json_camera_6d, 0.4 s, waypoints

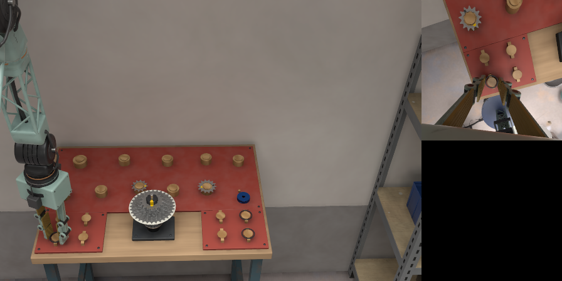R -464 276 1667, -3 76 65, 93 26 -26, 40. Base. Camera 1343, 3 -76 -65
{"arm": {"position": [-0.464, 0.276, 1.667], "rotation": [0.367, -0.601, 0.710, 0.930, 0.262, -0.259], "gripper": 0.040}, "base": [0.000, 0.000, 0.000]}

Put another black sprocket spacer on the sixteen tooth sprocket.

{"arm": {"position": [-0.463, 0.269, 1.661], "rotation": [0.367, -0.601, 0.710, 0.930, 0.262, -0.259], "gripper": 0.030}, "base": [0.000, 0.000, 0.000]}
